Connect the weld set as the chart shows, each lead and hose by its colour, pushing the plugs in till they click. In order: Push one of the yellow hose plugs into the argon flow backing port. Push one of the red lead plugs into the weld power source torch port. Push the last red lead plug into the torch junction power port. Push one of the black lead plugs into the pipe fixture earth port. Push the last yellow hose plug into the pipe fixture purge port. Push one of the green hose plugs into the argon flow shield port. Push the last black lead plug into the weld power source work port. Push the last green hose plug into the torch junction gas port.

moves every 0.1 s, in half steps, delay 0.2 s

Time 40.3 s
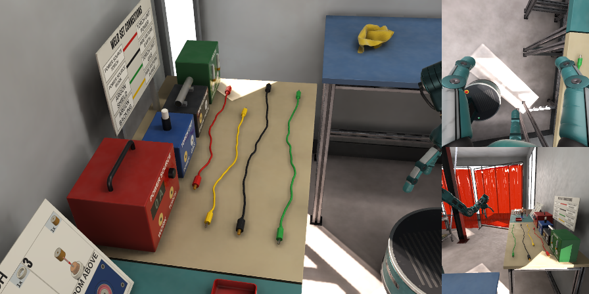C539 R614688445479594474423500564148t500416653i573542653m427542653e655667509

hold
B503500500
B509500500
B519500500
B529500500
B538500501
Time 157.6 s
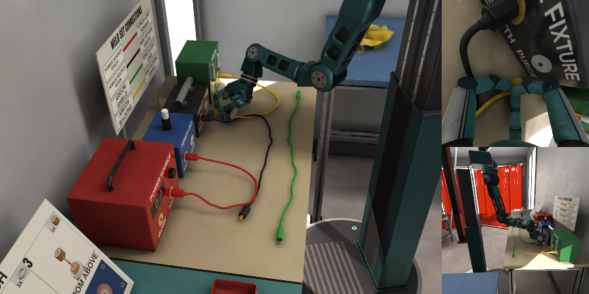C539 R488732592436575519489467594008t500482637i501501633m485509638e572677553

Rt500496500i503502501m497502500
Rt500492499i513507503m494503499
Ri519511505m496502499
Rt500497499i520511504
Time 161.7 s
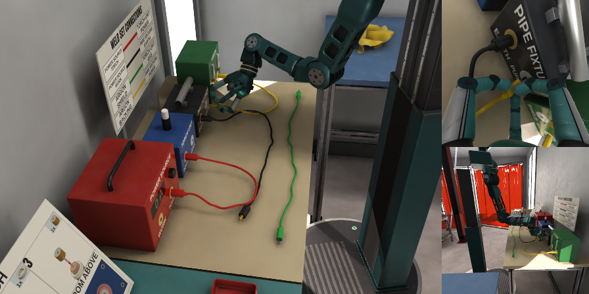C539 R486721587428569501467465588011t500483636i506503632m485509637e569675556

hold
R497500503499502496500
R495500504500504494500
R492500503500504494500
R494502502
R494502502
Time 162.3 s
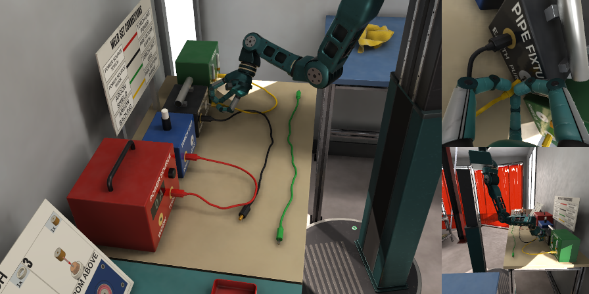C539 R485721588430571502468466588011t500483636i506503632m485509637e568675557

R494502502
R492500501
R492500501
hold
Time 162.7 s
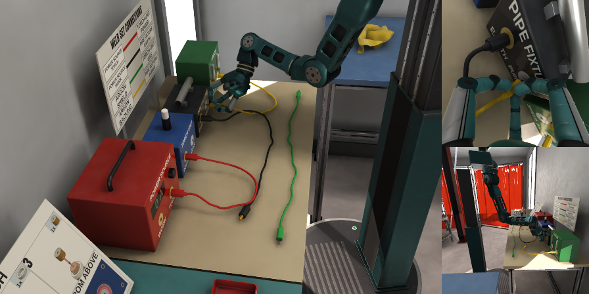C539 R484722588430572502468466589011t500484636i506503632m485509637e567674558

Rt500506496i498499500m509495494
R498498501t500507495i497498499m510494493
Rt500508495i496498499m511494493
Ri496498498m511493492
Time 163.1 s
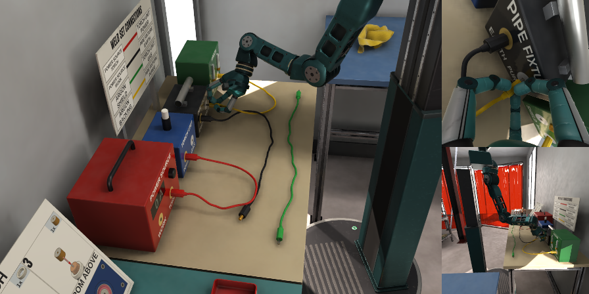C539 R484722588430572502468466589011t500484636i506503632m485509637e567674558

R492500501500500506500
R488500502500500511500t500506496i497498498m508495494
R494498502t500502499i499500500m503498499
R504500499501502508500t500499500i501501501m499500500
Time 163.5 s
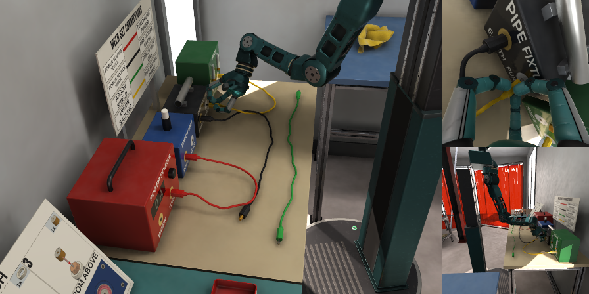C539 R483722589428569502469465589010t500483637i505503631m485509637e567674558

R528508494504516530500t500498500i502501501m499501500
R548514491505530551500t500498500i503502501m498501500
R542508493504526541500t500497500i503502501m497502500
Rt500504499i504502504m503498499
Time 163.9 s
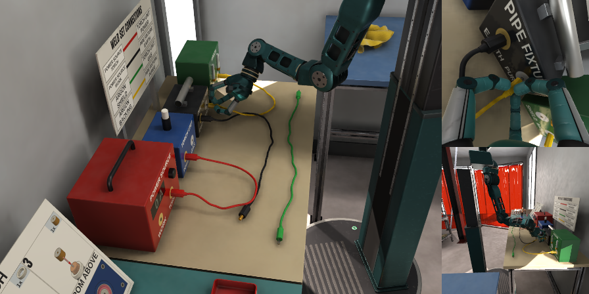C539 R487723588416554512486459590013t500482637i506504632m484509637e578678549

R498500501t500504499i502501503m503498498
R492504501t500507496i496498498m509495494
R491504503t500503500i502501501m503498500
R491500503t500502499i497498499m503498499
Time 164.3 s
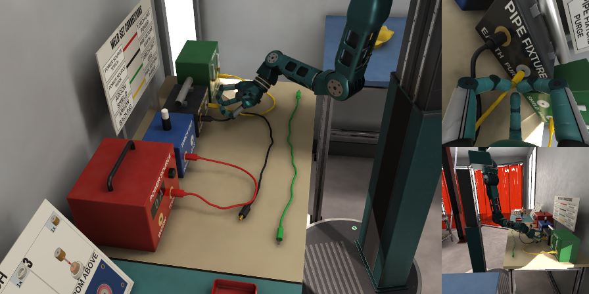C539 R489722588413547517494457590012t500485636i509505635m485508636e581679546

R488498502t500505498i493496496m506497497
R484498502t500499501i500500501m500500501
R480500505t500499503i506503503m498501503
R475500507t500497504i507504504
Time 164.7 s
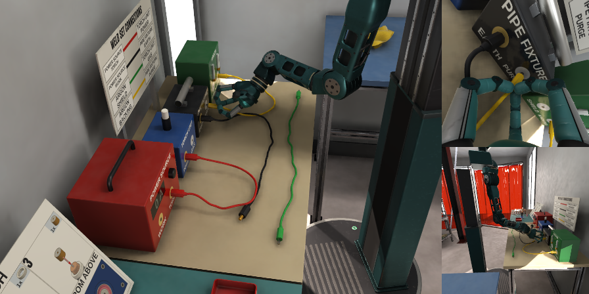C539 R486722588413547516494457590002t500489633i505503633m491505633e580679547

R467500508t500496505m497502504
R465502508i502501501m497502505
R465502510t500495505i499500500m496502505
R467502509t500498503i496498497m499500502
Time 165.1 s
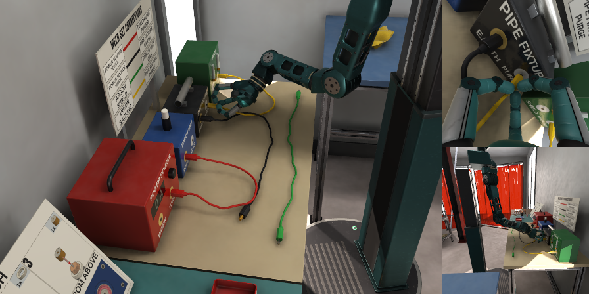C539 R485722588413547516494458591007t500489632i512507637m491505632e578678548

Rt500501501i493496495m502499500
Rt500503500i492495494m504497499
R481504507t500504500i492496494m506496498
R491504503t500503501i495497496
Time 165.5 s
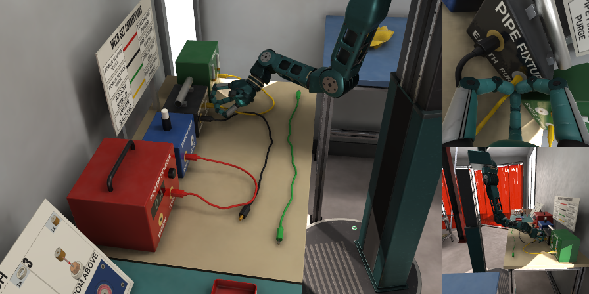C539 R484722589413547516494458590002t500489631i506504633m491505631e578678549

R501504502i496498497m505497499
R504504501t500497503i501500500m501500501
R506504498t500490505i510506503m492504504
R514498497t500484506i515509503m487508504
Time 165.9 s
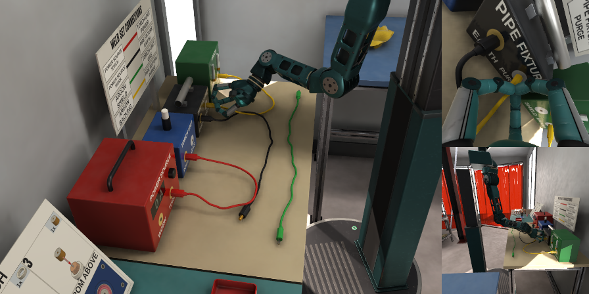C539 R484722589413547517494457590000t500491632i506503633m492505632e579679548

R522488496500502500500t500485505i514508503m486508504
R530474496499510496500t500492501
R539464497495520493500t500498499m496502501
R554462504492530488500
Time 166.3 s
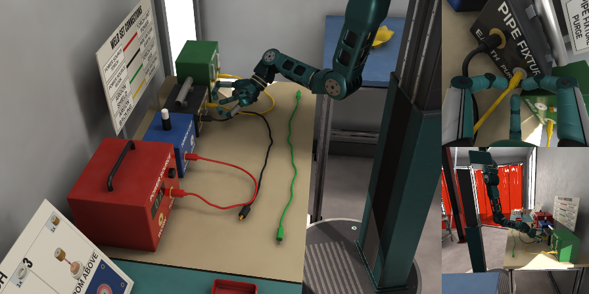C539 R488719588414548519496458591033t500474637i520512636m479512636e582679545

R566466513489538487500
R577472519487544488500
R583478526485546486500
R585486529485548486500
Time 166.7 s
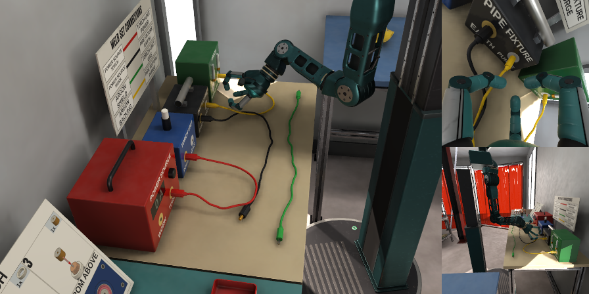C539 R502712591426557536517464592034t500474636i522513636m478513637e590680536

R582492533485548486500
R580498533485550486500
R578502534485550486500
R579508536487550488500
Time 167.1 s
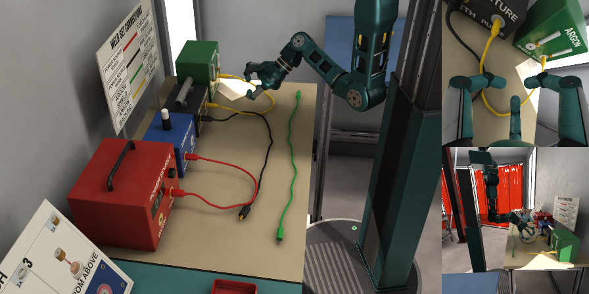C539 R518710597444567549541471587034t500474636i522513636m478513637e593680531

R577510536487550488500
R573514538490552489500
R571518538490552491500
R572524534492550490500
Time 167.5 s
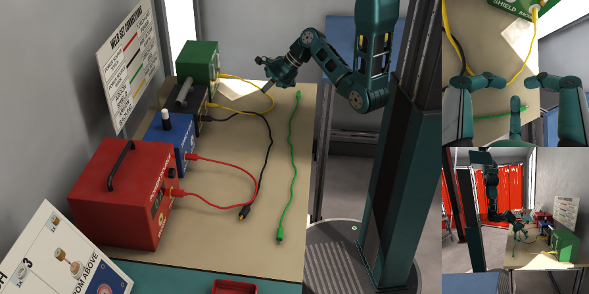C539 R537713606474577558571475566034t500474636i522513636m478513637e594679527

R570530528492550490500
R562538520495546493500
R553542513498540494500
R536542506502530495500
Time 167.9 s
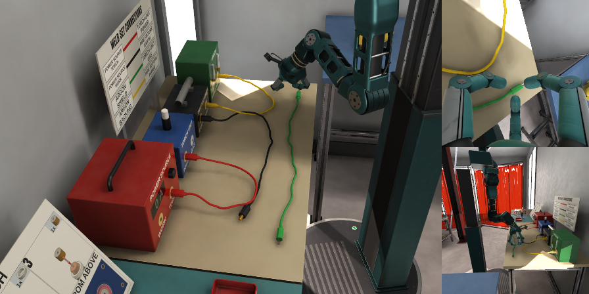C539 R553719612499582558588473539034t500474636i522513636m478513637e594679525

R520538503503522497500
R509524501
hold
R500500500502500499500
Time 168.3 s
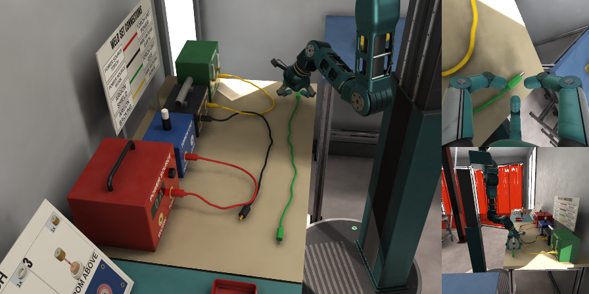C539 R558727613511581557593471524034t500474636i522513636m478513637e595679523

hold
hold
R506508506
R514516514
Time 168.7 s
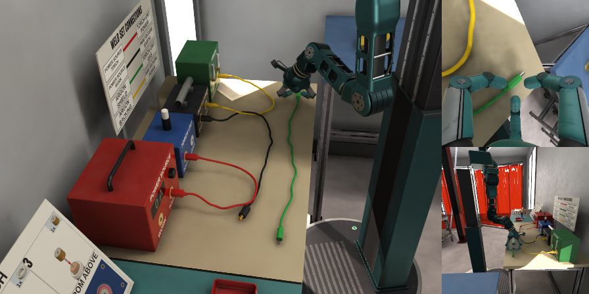C539 R558727613511581558593470523034t500474636i522513636m478513637e596679523

R512522515
R507524513500502500500
R503520508
R501514504t500503500i498499500m502499500
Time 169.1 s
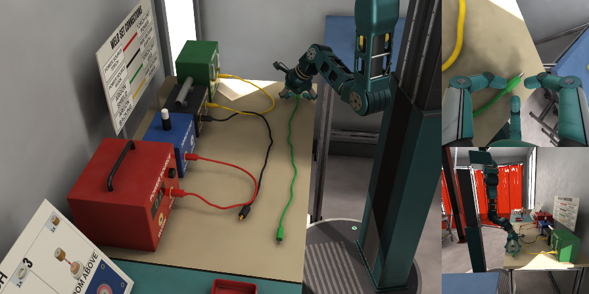C539 R561731615511581558593471523034t500474636i522513636m478513637e594679524

R501508502t500505500i496498500m504497500
R500506500t500505500
R500506500t500504500i496498500m504497500
R500508500t500503500i496498500m504498500
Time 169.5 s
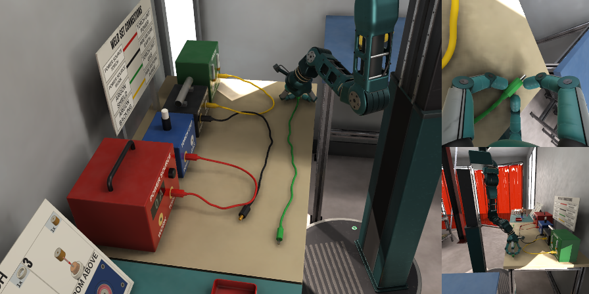C539 R561733616511581558593471523028t500478636i519511636m480511637e594679525

R500510500t500503500i496498500m504498500
R500510500t500503500i496498500m504498500
R500510500t500504500i496498500m504498500
Rt500498500i496498500m499501500
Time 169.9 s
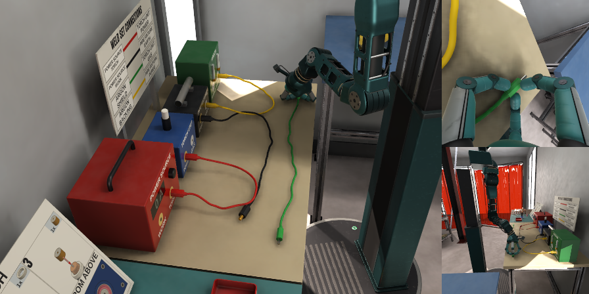C539 R561733616511581558593471523018t500482636i515508636m485509636e594679525

Rt500500499i498499499m501499499
Rt500502498i496498497m504498497
Ri497498498
Rt500503499
Ri497498499m505497498
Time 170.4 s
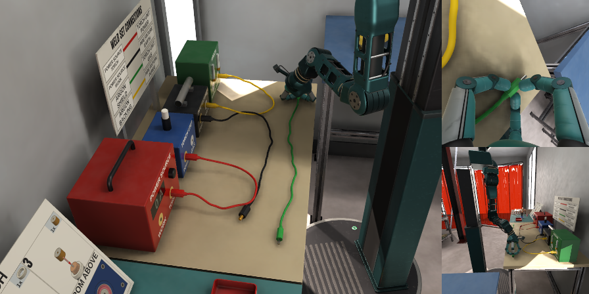C539 R561733616512581558593470522017t500482636i513508635m485508636e594679525

Rt500504498m505497497
Ri496498499m506496497
Rt500505497i496498498m507496495
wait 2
R500504500t500506496i495497499m509494494
R500498500t500507496m509494494
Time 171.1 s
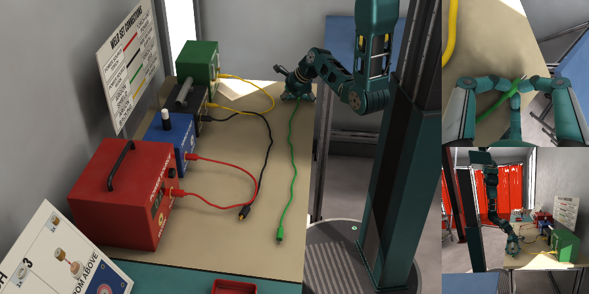C539 R561733616512581558593470523015t500483636i511507634m486508636e594679525

R500488500t500507495m510493492
R497478499500498500500m510493492
R494468500502494499500t500505496i500500501m507494494
R488462502503488497500m507494494
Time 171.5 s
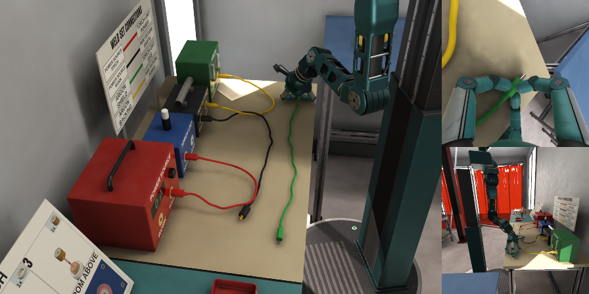C539 R561732616512581558593470523013t500483636i510506634m486508636e594679525

R476460504506478494500m507494494
R461460503510470492500i501500502m507494494
R449466501513462489500m507494494
R442472499515456488500t500506496i500500501m507493493
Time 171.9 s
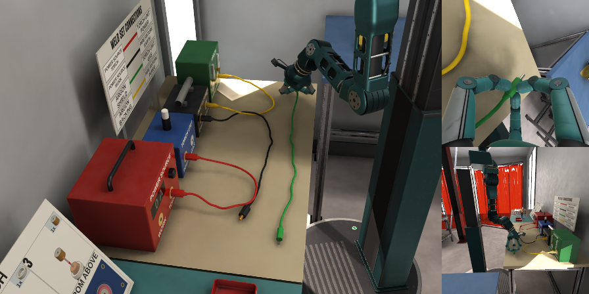C539 R558725616508579561590468530013t500483636i510506634m486508636e594679526

R438478499515452488500m507493493
R437484497515452488500i499499500m508492493
R435490497514452486500t500507495i498499499m509492491
R435494497516452486500i497498499m509491491
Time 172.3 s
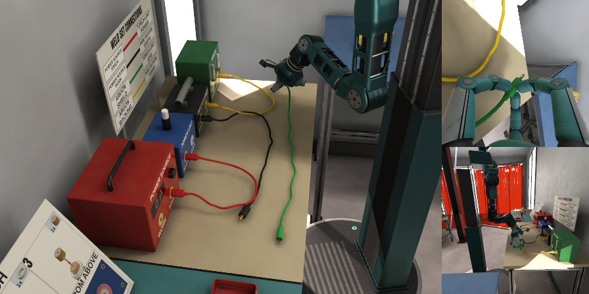C539 R544718616492571570571455554014t500483636i510506635m486508636e594680530

R435498497516454486500m509491491
R434498498517454488500t500508495m509491491
R434502500517452488500i498499499m510491491
R434504500516452486500m510491491
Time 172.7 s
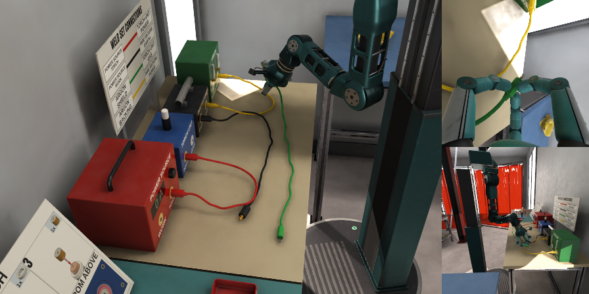C539 R530717616475565572544441568014t500483636i510506635m486508636e591680535

R434506500516454486500m510491490
R432508501516454486500i498499500m510490491
R430510501516454486500t500508494m510490490
R430510501516454486500t500507495i500500501m509491491
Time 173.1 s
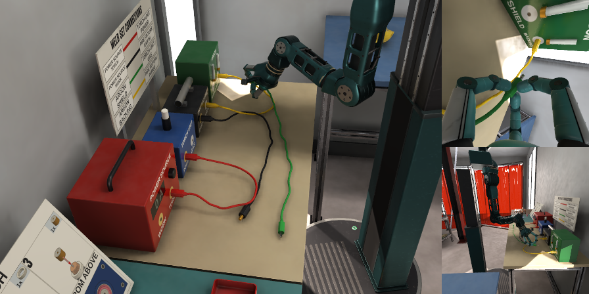C539 R515718616457559568514430570014t500483636i510506635m486508636e585680541

R437512501515458488500t500508494i498499500m510490490
R444512505512464492500m510490491
R453512506508472493500i499499500m509490491
R463512509504480494500t500507495m509490491
